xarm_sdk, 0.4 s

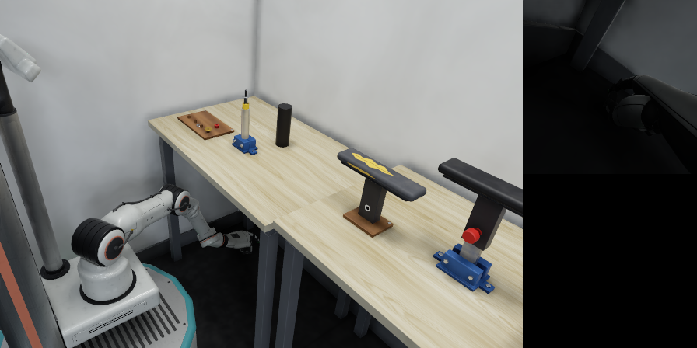R 773 258 -15, 30 -2 -95, 95 -11 30, 0, tips 46 111 134, 42 160 171, 7 57 91, -14 54 83, -31 54 77. Base. Camera -121 -982 1424, 53 66 -53, 80 -60 4
arm.set_servo_cartesian([773.3, 258.2, -14.6, 162.3, -0.9, 83.9])
arm.set_gripper_position(0)
arm.move_thumb(46.3, 110.7, 134.3)
arm.move_index(41.6, 160.3, 170.6)
arm.move_middle(7.5, 56.8, 91.0)
arm.move_ring(-13.6, 53.7, 83.1)
arm.move_little(-31.2, 53.5, 77.1)
base.move(0.0, 0.0, 0.0)

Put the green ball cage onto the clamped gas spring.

arm.set_servo_cartesian([746.6, 250.1, -23.7, 164.1, -0.3, 83.9])
arm.set_gripper_position(1)
arm.move_thumb(46.3, 110.7, 134.2)
arm.move_index(39.8, 145.9, 175.6)
arm.move_middle(7.4, 56.8, 90.9)
arm.move_ring(-13.6, 54.0, 82.9)
arm.move_little(-30.8, 53.6, 77.4)
